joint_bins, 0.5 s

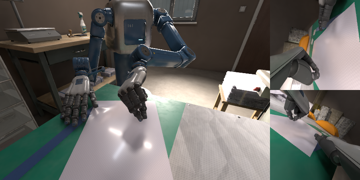R joints -3 16 13 125 16 -71 11, 653 -403 655, 29 4 -96, 94 -18 28, 42, tips 79 147 106, 38 203 138, 6 218 145, -25 205 138, -55 171 126. L joints 57 5 -68 86 11 -64 6, 836 -197 733, 59 21 -78, -50 85 -15, 0, tips 21 -52 176, 25 -70 177, 9 -62 97, -14 -59 86, -31 -57 78. Torso joints 188. Camera 1182 -333 1062, -83 27 -49, 31 95 0

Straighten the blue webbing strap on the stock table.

126 127 128 125 127 133 127 79 128 128 128 128 128 128 128 128 128 128 128 128 128 128 128 125 128 127 127 125 131 129 0 128 128 128 128 128 128 128 128 128 128 128 128 128 128 128 128
